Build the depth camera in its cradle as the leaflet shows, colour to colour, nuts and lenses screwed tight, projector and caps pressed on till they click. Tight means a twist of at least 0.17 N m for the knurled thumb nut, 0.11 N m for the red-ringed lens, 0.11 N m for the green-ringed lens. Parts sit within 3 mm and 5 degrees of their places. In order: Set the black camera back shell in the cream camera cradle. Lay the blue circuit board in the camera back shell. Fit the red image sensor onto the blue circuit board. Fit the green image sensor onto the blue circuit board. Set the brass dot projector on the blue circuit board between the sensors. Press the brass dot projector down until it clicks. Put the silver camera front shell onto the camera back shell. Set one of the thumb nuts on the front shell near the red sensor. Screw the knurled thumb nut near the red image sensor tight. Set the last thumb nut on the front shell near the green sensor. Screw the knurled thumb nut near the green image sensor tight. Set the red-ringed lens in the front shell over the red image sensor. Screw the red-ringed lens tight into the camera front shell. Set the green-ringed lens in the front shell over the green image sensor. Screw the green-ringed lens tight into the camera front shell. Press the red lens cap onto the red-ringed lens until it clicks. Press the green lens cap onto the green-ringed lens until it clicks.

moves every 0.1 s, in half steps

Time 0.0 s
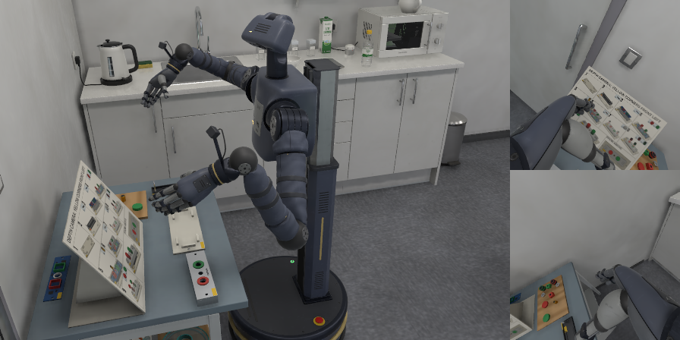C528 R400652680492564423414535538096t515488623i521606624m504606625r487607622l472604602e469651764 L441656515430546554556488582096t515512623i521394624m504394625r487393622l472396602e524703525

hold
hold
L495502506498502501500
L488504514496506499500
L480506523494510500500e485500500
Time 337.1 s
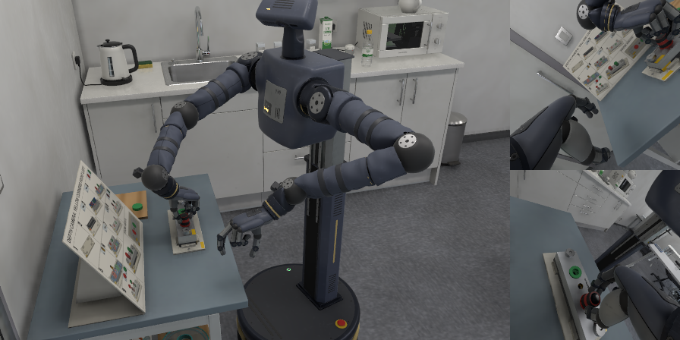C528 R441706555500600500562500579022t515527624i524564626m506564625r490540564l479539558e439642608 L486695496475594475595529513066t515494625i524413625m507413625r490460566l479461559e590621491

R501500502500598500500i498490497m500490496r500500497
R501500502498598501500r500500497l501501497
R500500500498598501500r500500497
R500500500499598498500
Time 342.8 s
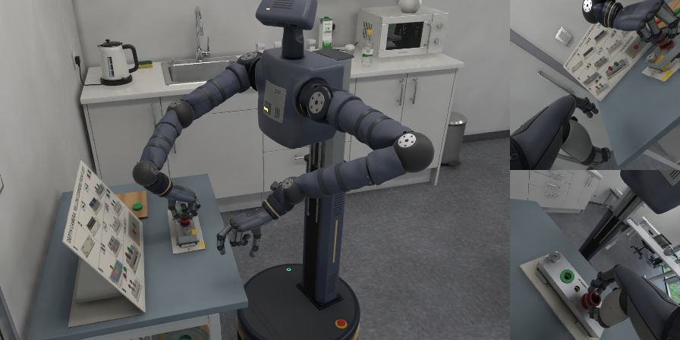C528 R440706555500600501588500547019t508530623i525563625m506566625r490540561l479539555e436642613 L485695497475594475595529513066t515494625i524413625m507413625r490460566l479461559e590621491

R502498499498556501500t511522492m500488495r500500497l500500498
R501498498498546501500t514522493l500501498
R501498496498528499500t517522493m499486495r500501497l500501498
hold
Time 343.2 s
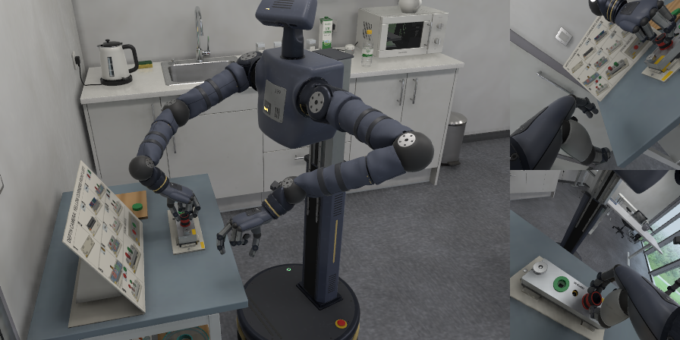C528 R440706556500600500598500522019t507531623i525561625m507568625r490540558l479540553e431644621 L485694497475593475595529513066t515494625i524413625m507413625r490460566l479461559e590621491

Rt517522492m499485494l500501498
R504498493500502500500
Rt518522492i496491497r499501499l500501499
hold
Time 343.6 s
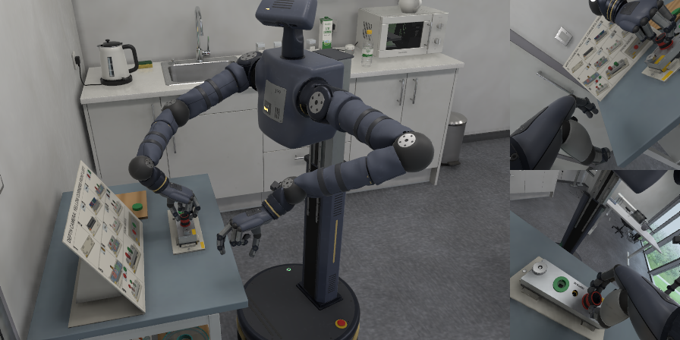C528 R440706556500600501598500522019t510531623i525561625m507568625r490541556l478541551e431645621 L485695497475594475595529513066t515494625i524413625m507413625r490460566l479461559e590621491

Rt512516496i498493498m499489496r500501500
Rt497505498i500498499m500497499r501500500
Rt490495501i502503501m501502501
Rt489493501i501505501m501503501r500499500
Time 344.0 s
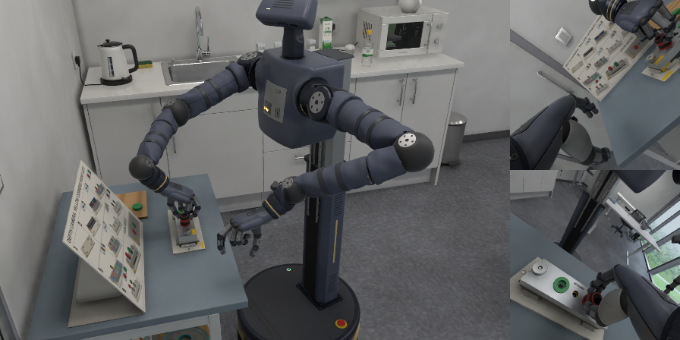C528 R440705556500600501598500521021t518530624i526562625m507569626r491541556l478542551e430644621 L486694497475593475595529513066t515494625i524413625m507413625r490460566l479461559e590621491

Rt488494500i501505500m500504500
Rt493496499i500504499m500504499r500499501l500499501
Rt498496500i499506500m500502500r500499504l500498504
Rt503497501i498506500m500499500l500499503
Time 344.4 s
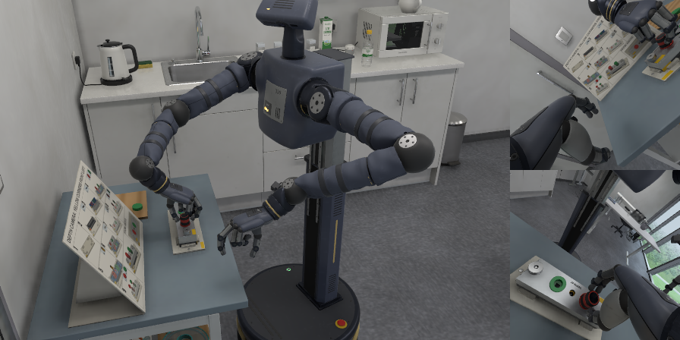C528 R441705554500600500598500521032t510524623i526569625m507573625r491540559l478540553e431645621 L486695496475594475595529513066t515494625i524413625m507413625r490460566l479461559e591621491

Rt505498501i498503500r499500506l501499506
hold
Rl501499504
Rt501500500r500500502l500500502
Rt501500500r500500502l500500501
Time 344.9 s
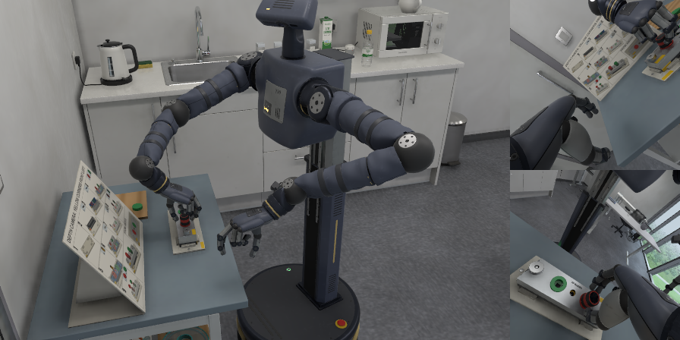C528 R441705555500600500598500521033t514523624i524571625m507571625r490540565l479539559e431644621 L486695496475594475595529513066t515494625i524413625m507413625r490460566l479461559e590621491

R499494502t501497500i500503500m500503500
R499474502498500501500
R493452506495506504500
R476440526482522510500
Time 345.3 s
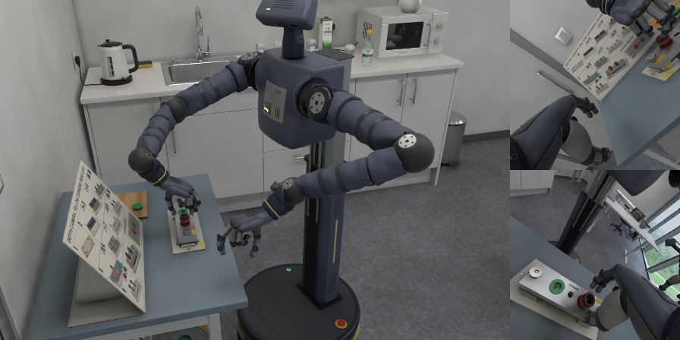C528 R440699555498600497598503518039t515520624i524574625m507574625r490540566l479539559e428642623 L486695496475594475595529513066t515494625i524413625m507413625r490460566l479461559e590621491

R456438547471538513500
R438450565466550512500
R428464574468558512500
R424480575471564507500
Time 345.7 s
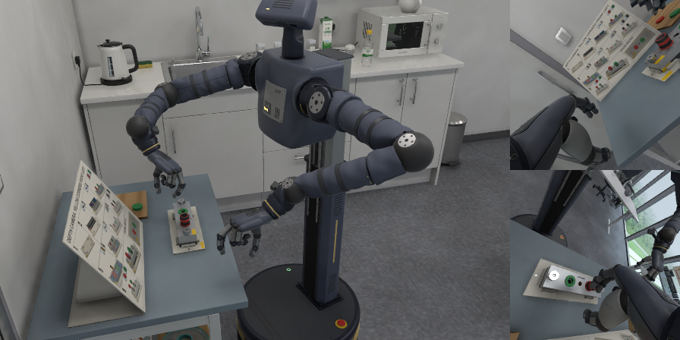C528 R425689569483596477597512477039t515520624i524574625m507574625r490540566l479539559e417639655 L485695497475594475595529513066t515494625i524413625m507413625r490460566l479461559e590621491

R421490570476566503500
R414496561480568498500
R407500551482568495500
R398502535484568490500
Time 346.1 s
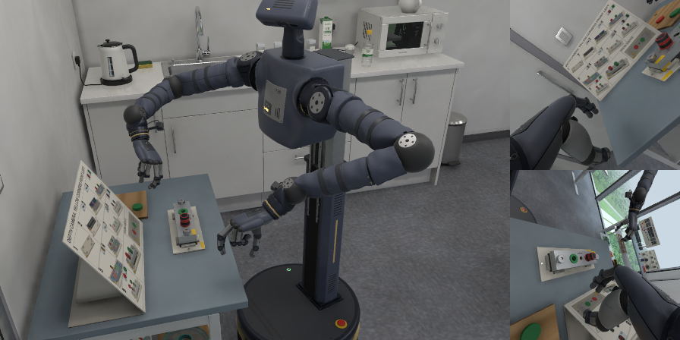C528 R406688581472593475573504432039t515520624i524574625m507574625r490540566l479539559e419640681 L486695497475594475595529513066t515494625i524413625m507413625r490460566l479461559e590621491

R393500520486568488500
R392500508487566485500
R389500500487566485500
R388506496489566484500
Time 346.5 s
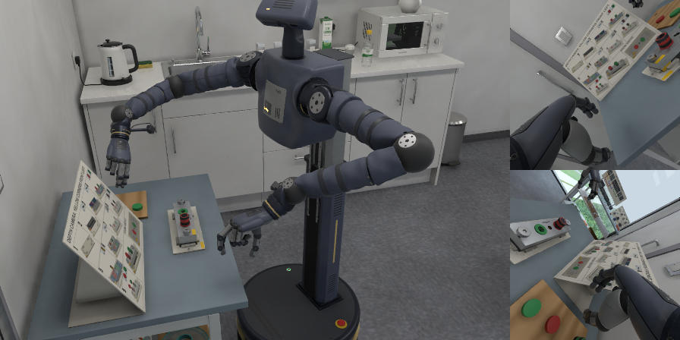C528 R382688582472594480531489405039t515520624i524574625m507574625r490540566l479539559e421641685 L486695497475594475595529513066t515494625i524413625m507413625r490460566l479461559e590621491

R389512494492566481500
R393528492499562475500
R398544493506558471500
R416554492510548472500
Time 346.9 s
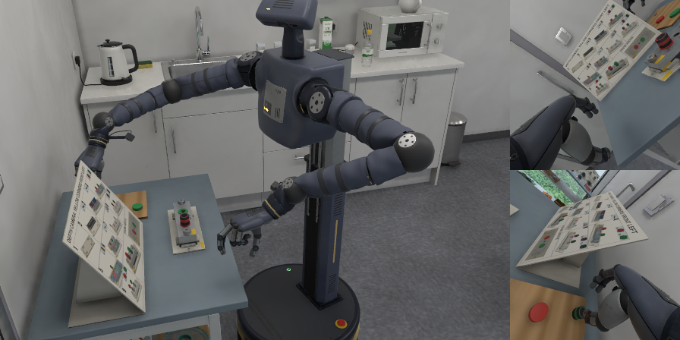C528 R360695582485598491484489402039t515520624i524574625m507574625r490540566l479539559e419642674 L486695497475594475595529513066t515494625i524413625m507413625r490460566l479461559e590621491

R435558492512538471500
R453558495511528476500
R472552496508518485500
R488540495506508492500
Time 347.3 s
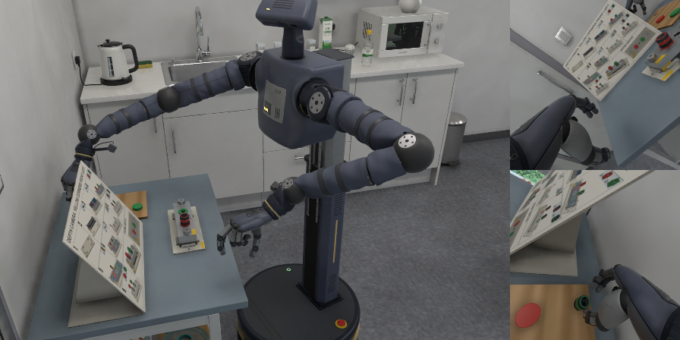C528 R352707582500600499465499406039t515520624i524574625m507574625r490540566l479539559e419644654 L486695496475594475595529513066t515494625i524413625m507413625r490460566l479461559e590621491

R497520497
hold
hold
hold
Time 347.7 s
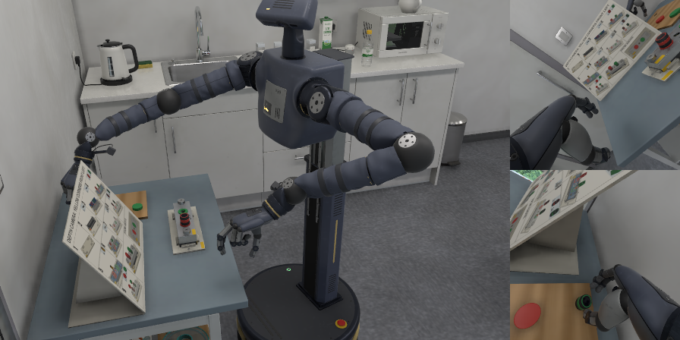C528 R351708581500600500465500406039t515520624i524574625m507574625r490540566l479539559e419644651 L486695497475594475595529513066t515494625i524413625m507413625r490460566l479461559e590621491

R502518499
R502534499
R502538499
R500530500
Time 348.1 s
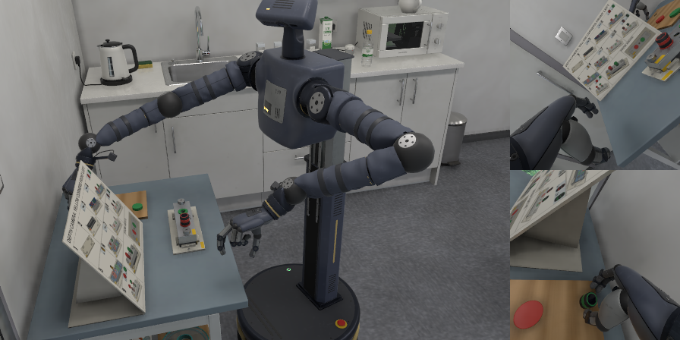C528 R351714581500600500465500406039t515520624i524574625m507574625r490540566l479539559e421646648 L486695497475594475595529513066t515494625i524413625m507413625r490460566l479461559e590621491

R502518499
R500506500
hold
hold
Rt500505500i500497501m500495500
